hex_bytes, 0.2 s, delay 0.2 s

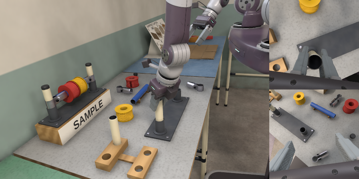R 253 217 985, -63 74 -23, -35 0 94, 94. L 45 357 643, -24 90 36, 82 0 57, 27. Base. Camera 476, -4 41 91, 99 10 0

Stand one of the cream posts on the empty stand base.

800800800800800800000800800800800800800CFD800800800
